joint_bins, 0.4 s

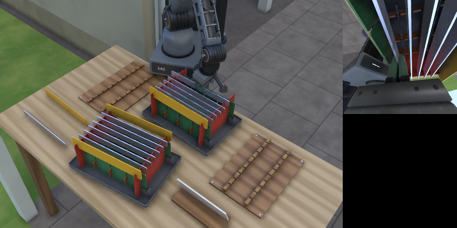R joints -34 16 122 -9 55 -25, 349 164 967, -11 -23 -97, 90 -43 0, 3. Torso joints 523. Base. Camera 1472 341 1952, -68 -18 -71, -26 97 0

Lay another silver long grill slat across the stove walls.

128 135 131 127 118 130 40 128 128 128 128
